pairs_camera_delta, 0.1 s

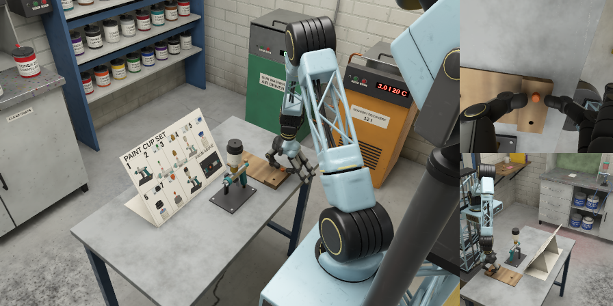R 230 71 1570, -2 78 62, 85 34 -40, 27, tips 0 -27 158, 30 124 157, 0 24 160, -30 122 160. Base. Camera 1064, 2 -78 -62

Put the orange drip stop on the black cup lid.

position x=+0 y=+2 z=+1 rotation rx=+0.1 ry=+0.0 rz=+0.0 grip=-2 thumb thumb_x=+0 thumb_y=+0 thumb_z=+0 index index_x=+0 index_y=-1 index_z=+0 middle middle_x=+0 middle_y=-2 middle_z=+0 ring ring_x=+0 ring_y=+3 ring_z=-3 | base forward=+0 left=+0 turn_left=+0.0
